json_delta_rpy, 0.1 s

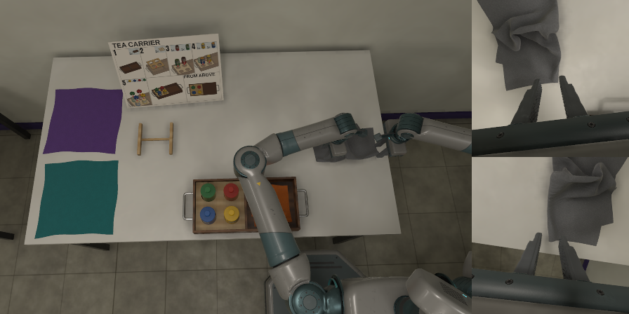R 612 -140 76, 3 0 -100, 100 5 3, 33. L 608 74 76, 0 0 -100, -99 -15 0, 35. Base. Camera 141 436 1417, 32 0 -95, -1 -100 0

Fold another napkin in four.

{"right": {"rotation": {"roll": 0.0, "pitch": 0.2, "yaw": 0.1}}, "left": {"position": {"x": -0.6, "y": 0.1, "z": -0.1}, "rotation": {"roll": 0.0, "pitch": 0.0, "yaw": -0.4}}}
